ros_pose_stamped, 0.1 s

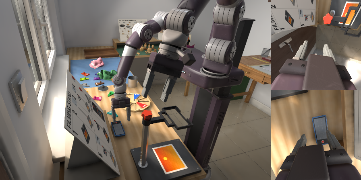R 478 52 67, 3 34 -94, 100 1 4, 72. L 450 384 413, 32 15 -93, -94 13 -30, 56. Base. Camera 657 814 688, -28 -83 -48, -95 30 4
right_pose: {position: {x: 0.4781, y: 0.0520, z: 0.0674}, orientation: {x: -0.692, y: -0.701, z: -0.136, w: 0.110}}
right_gripper: {position: 0.0716}
left_pose: {position: {x: 0.4505, y: 0.3845, z: 0.4132}, orientation: {x: -0.659, y: 0.730, z: -0.052, w: 0.173}}
left_gripper: {position: 0.0561}
base: {forward: 0.0000, left: 0.0000, turn_left: 0.000}

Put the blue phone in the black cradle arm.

right_pose: {position: {x: 0.4784, y: 0.0538, z: 0.0639}, orientation: {x: -0.692, y: -0.700, z: -0.138, w: 0.108}}
left_pose: {position: {x: 0.4502, y: 0.3844, z: 0.4133}, orientation: {x: -0.659, y: 0.730, z: -0.052, w: 0.173}}
